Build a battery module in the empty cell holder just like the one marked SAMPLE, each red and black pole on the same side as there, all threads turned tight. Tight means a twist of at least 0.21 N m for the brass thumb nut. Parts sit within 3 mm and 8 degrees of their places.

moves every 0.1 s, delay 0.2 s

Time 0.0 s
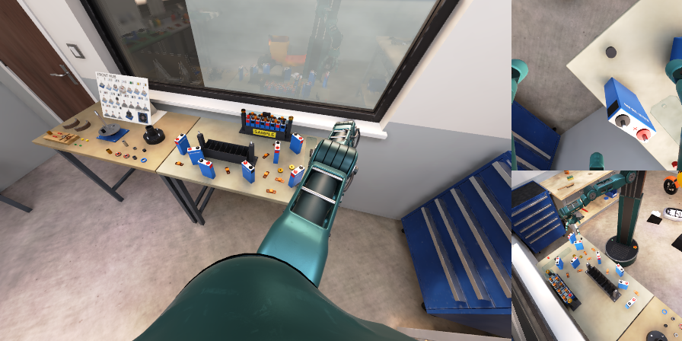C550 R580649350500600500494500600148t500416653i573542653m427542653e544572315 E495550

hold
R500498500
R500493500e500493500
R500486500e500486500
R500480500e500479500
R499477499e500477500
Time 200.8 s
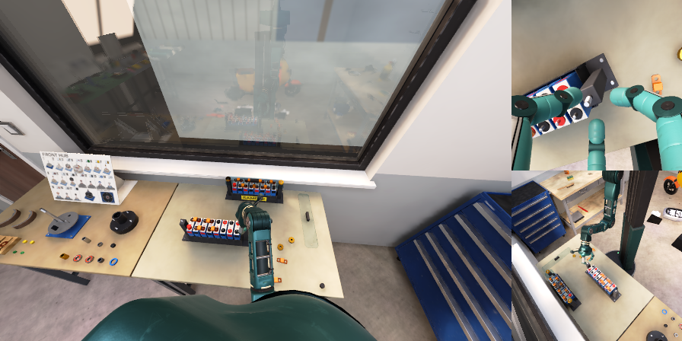C546 R495678338496598518542518411035t500474652i522513652m478513653e506649253 E534546

R522529483495508502500
R521536479494508502500
R520540476494508502500
R517539476494507501500
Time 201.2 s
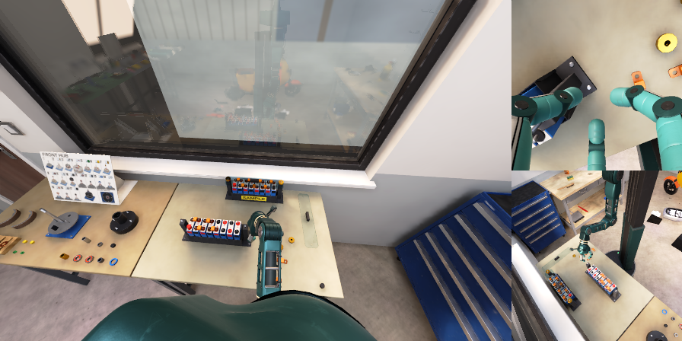C546 R505689332494599512529513405035t500474652i522513652m477513653e507650245 E534546

R514534478495506501500
R510525483497505501500
R506516489498503501500
R502507495
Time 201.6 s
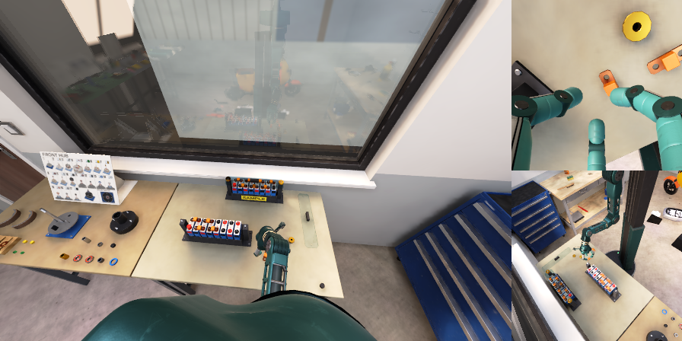C546 R512705321492600504519506402035t500474652i522513652m477513653e506651238 E534546

hold
R500500500
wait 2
R500502500
R500505500
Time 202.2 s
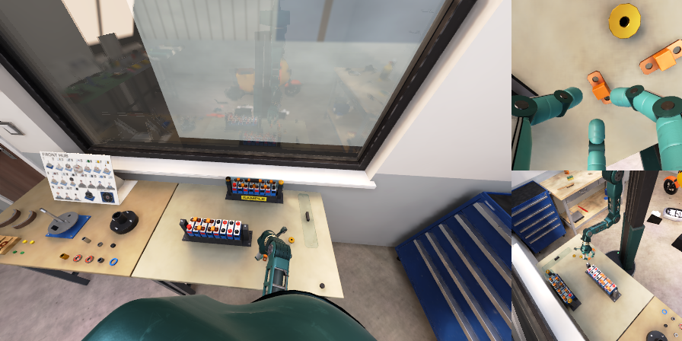C546 R512708319491600503517505402035t500474652i522513652m477513653e506650235 E534546

R500508500500500499500
R500511500
R500513500
R500511500
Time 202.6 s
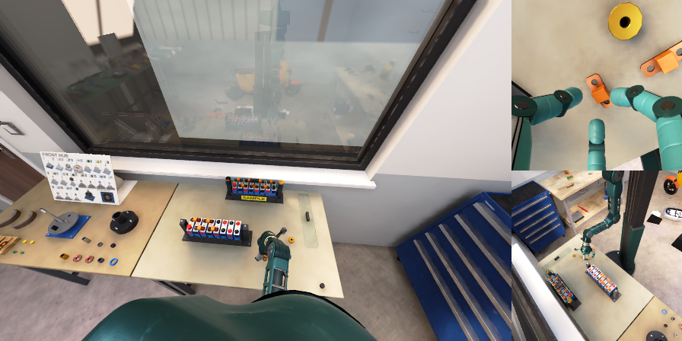C546 R513711319492600503517505402035t500474652i522513652m477513653e506650235 E534546

R500508500
R500505501
hold
R500501500i501501501
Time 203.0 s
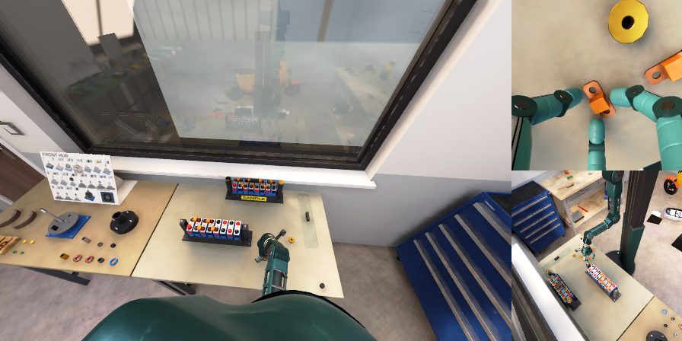C546 R513715319492600503517505402035t500474652i522512652m477513653e506650236 E534546

Rt500503500i499500501m503498500
Rt500505500i497498501m505497500
hold
Rt500505500i496498500m505497500
Rt500505500i496498500m505497500
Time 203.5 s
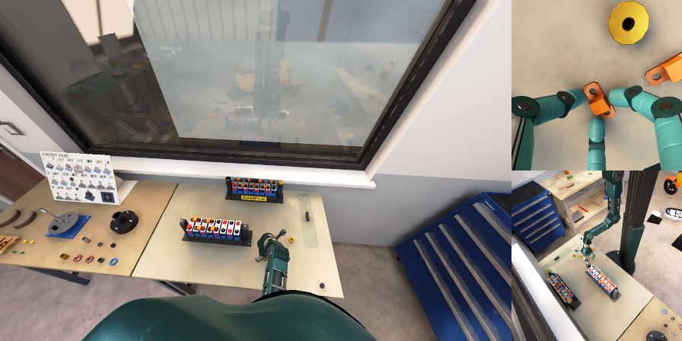C546 R513715319492600503517505402029t500478652i520511652m481511653e506650236 E534546

Rt500505500i496498500m505497500
Rt500505500i501500500m503499499
Rt500505500m500500499
Rt500502499i497498499m505497498
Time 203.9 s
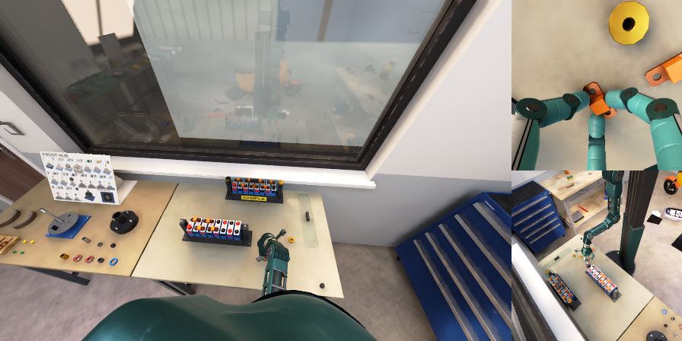C546 R513715319492600503517505402020t500483653i517510652m484509653e506650236 E534546

Rt500504497i492495497m509495496
Rt500507496i488493495m513493494
Rt500508496
hold
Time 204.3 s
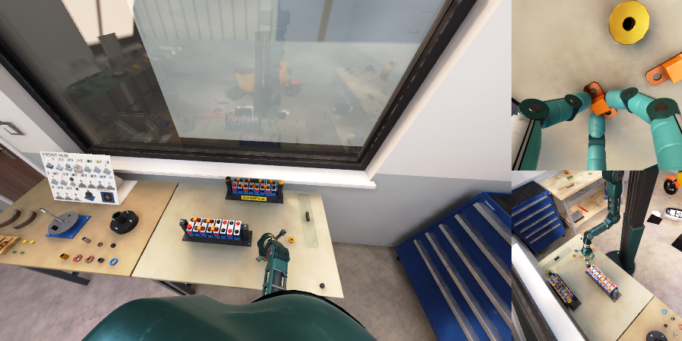C546 R513715319492600503517505402018t500484652i517510652m486508653e506650236 E534546

hold
R500496500
R499490502499499500500
R497481509499494499500
R494474518499487498500
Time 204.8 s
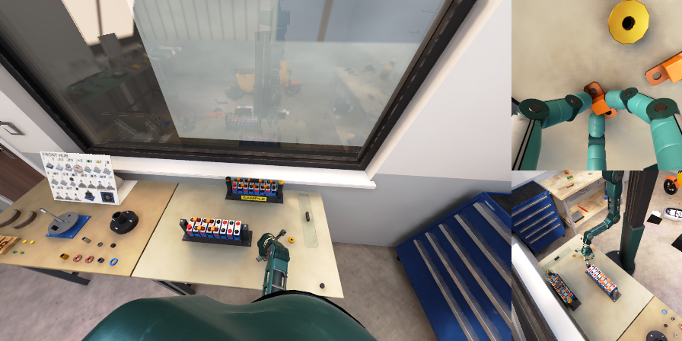C546 R513715319492600503517504402017t500485652i517510652m486508653e506650236 E534546

R490469529498478497500
R486465538497470496500
R482464543498465496500
R480465542499463496500
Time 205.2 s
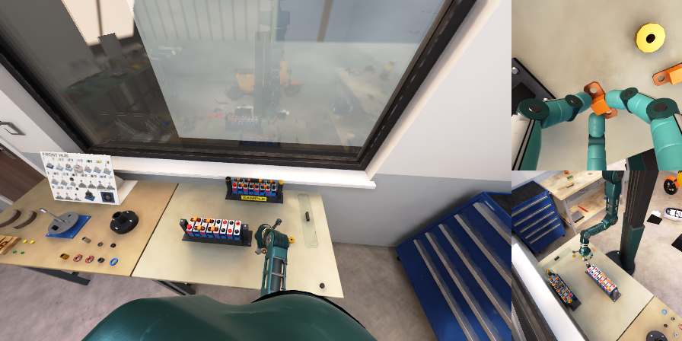C546 R510704327495600500536502407017t500485652i517510652m486508653e508650246 E534546

R478468537499464497500
R476472530499467498500
R474477522499470499500
R471482516498472500500
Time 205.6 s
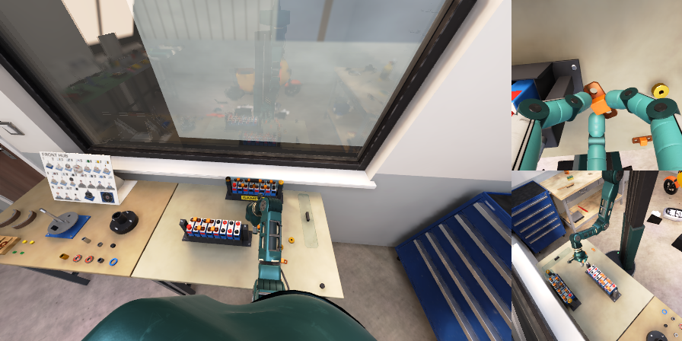C546 R502689344503600497579496439017t500485652i517510652m486508653e509645271 E534546

R468487510497473502500
R464490504496473503500
R459494499495472504500t500507497m512495494
R455497495495472505500m512495494
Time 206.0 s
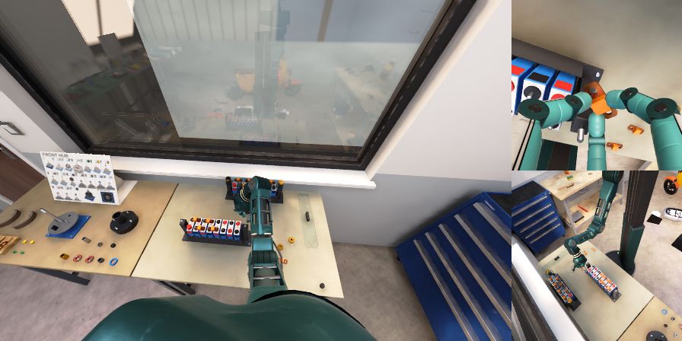C546 R489681352505600496598494480017t500485652i517510652m486508653e505636287 E534546

R455500491495473506500m512495494
R459502489496476505500m512495494
R470503491497483504500m512495494
R481503494498489503500m512495494
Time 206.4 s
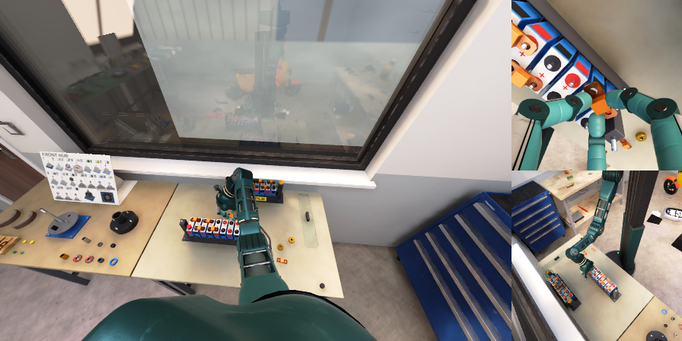C546 R470680350501599490597501522017t500485652i517510652m486508653e497629295 E534546

R492501497499495502500m512495494
Rm512495494
R501500500m512495494
Rm512495494
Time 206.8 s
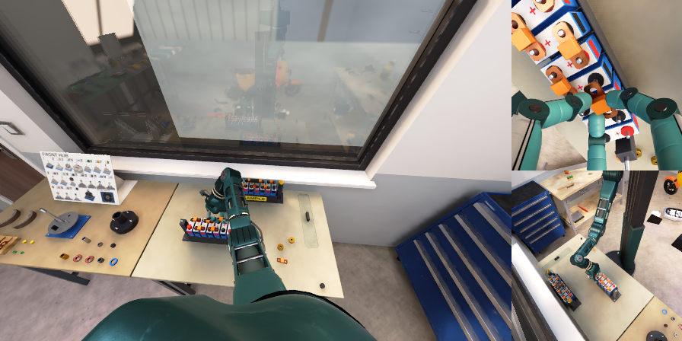C546 R461681348499599487591506540017t500485652i517510652m486508653e493626298 E534546

Rm512495494
Rm512495494
R500502500500501500500m512496494
R500504500m512496494
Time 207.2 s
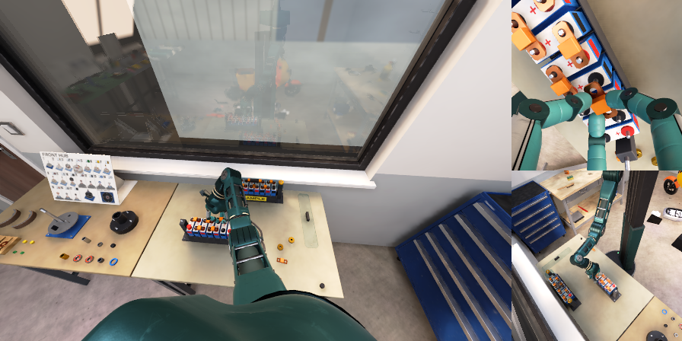C546 R461681348499599487591506540017t500485652i517510652m486508653e493626298 E534546

R500505500500501500500m512496494
R500506500500501500500m512496494
R500507500500501500500i488493494m512496494
R500507500m512496494
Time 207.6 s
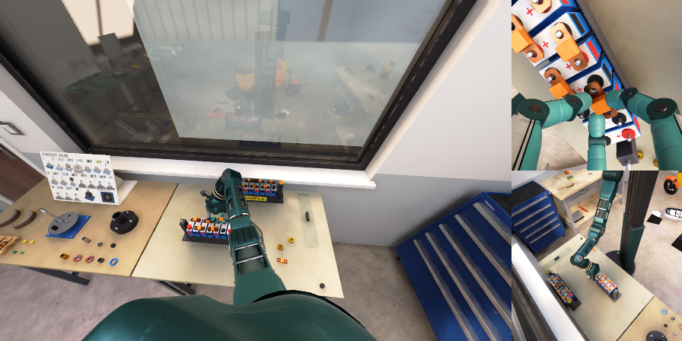C546 R461682348499599487592506539017t500485652i517510652m486508652e493626298 E534546

R500506500m512496494
R500504500m512496495
R500502500m512496495
Rm512496495
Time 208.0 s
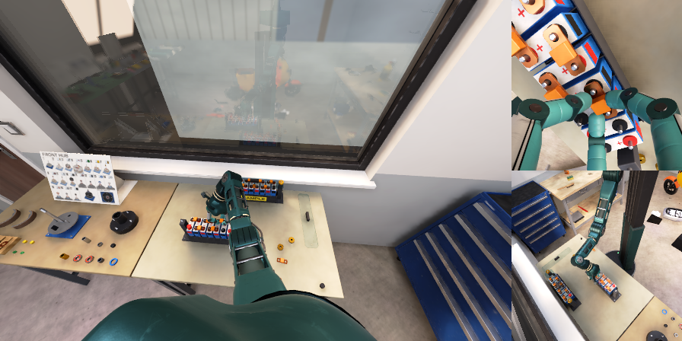C546 R461686348499599487592506538017t500485652i517510652m486508653e493626298 E534546

Rt501506497m512496494
Rm512496494
Rm512496494
Rt500505498i491495496m509497496
Rt500502499i497498499m503499499
Rt500499500i501500500m499500500
Rt500498500m499501500
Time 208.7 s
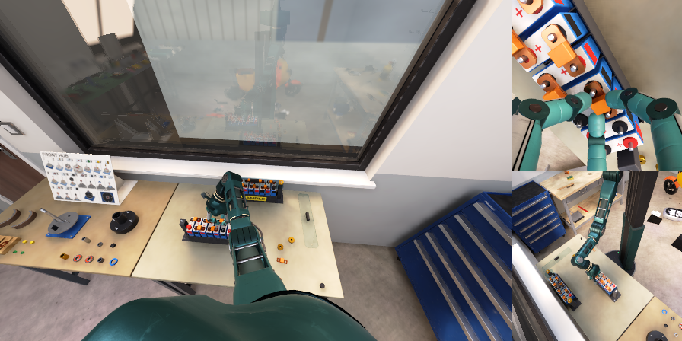C546 R461686348499599487592506538017t500485652i517510652m486508653e493626298 E534546

Rt500498500i502501500m498501500
Rt500498500i502501500m498501500
Rt500495500i504503500m494503500
Rt500495500m495503500
Rt500496500i501501500
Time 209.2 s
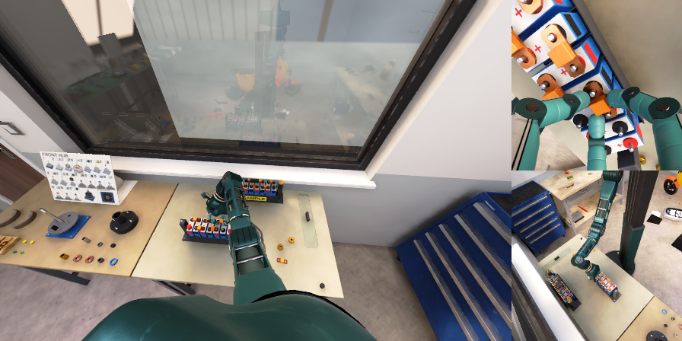C546 R461686348499599487592506538022t500482652i519511652m484509653e493626298 E534546

Rt500498500
Ri499499500
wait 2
R500495500
R501490500500501500500
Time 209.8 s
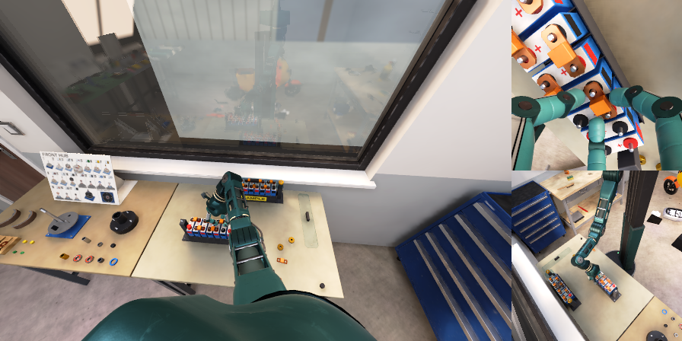C546 R461686348499599487592506538031t500477652i521512652m479512653e493626298 E534546

R507486502501502500500
R516483504502504501500t500497500i502501500m499501499
R527485506503508502500
R538490508505511502500
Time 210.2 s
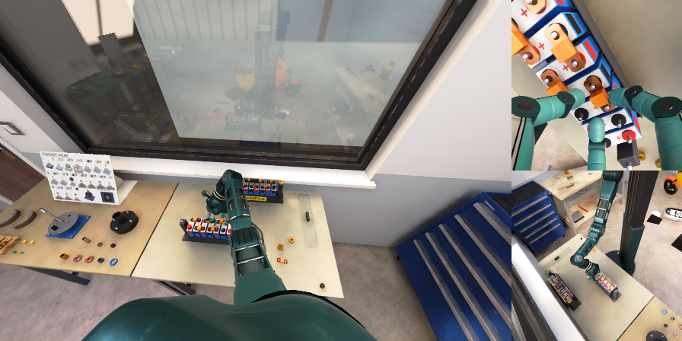C546 R462682348498599488593506537031t500477652i521512652m479512653e494627297 E534546

R545496506506513502500
R548500503506515502500
R546504499505515502500
R542506494505514502500
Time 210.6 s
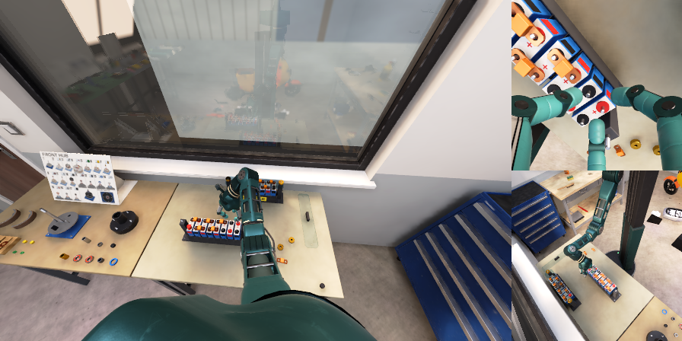C546 R477678351494600495597507522035t500474652i522513652m478513652e503632292 E534546

R538509487504513501500
R536512481502513501500
R532515476501513501500
R529517472501512501500
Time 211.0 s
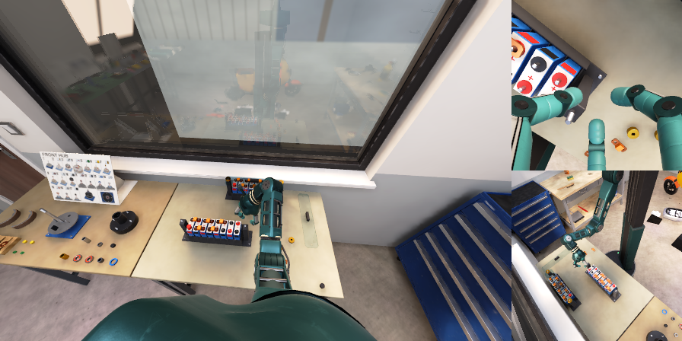C546 R496680348491599505600509501035t500474652i522513652m478513652e511639282 E534546

R526520466501511501500
R524522460500511501500
R522525455500511500500
R520526451500512499500
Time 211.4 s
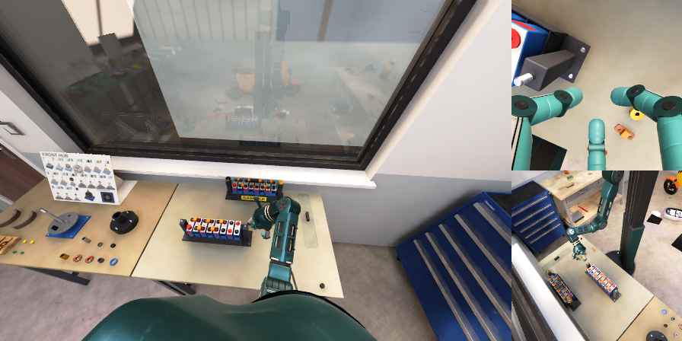C546 R509688336490599508598512483035t500474652i522513652m478513652e514646266 E534546

R518527448499513498500
R517527447499514497500
R514523452499513495500
R510519458498512495500
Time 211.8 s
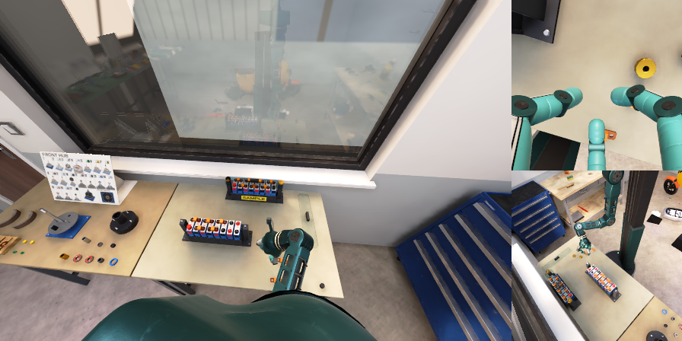C546 R517697317491599510594512467035t500474652i522513652m478513652e509650244 E534546

R507514470498508496500
R504509482499505497500
R502504492
hold
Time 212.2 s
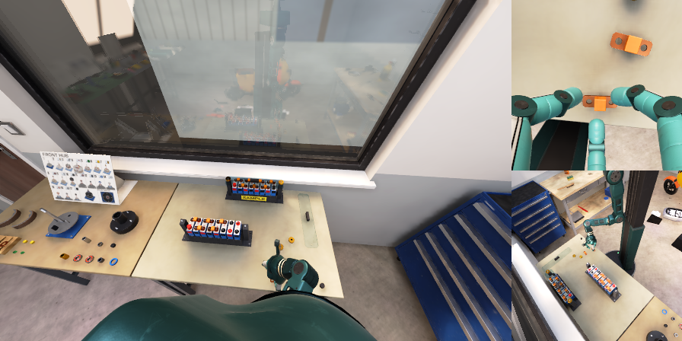C546 R522707296499600509586506449035t500474652i522513652m478513652e499650229 E534546

hold
hold
R500502500
R500505500
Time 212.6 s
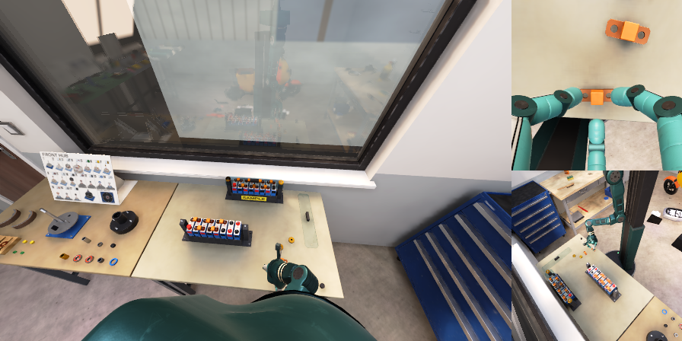C546 R523708294500600509585504448035t500474652i522513652m478513652e497649227 E534546

R500509500
R500511500
R501512501
R500512500
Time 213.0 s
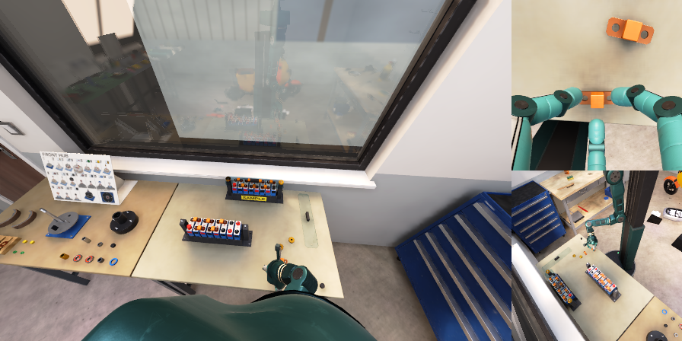C546 R523711294500600509585504448035t500474652i522513652m478513652e497649228 E534546

R500508500
R500504500
R500502500
hold
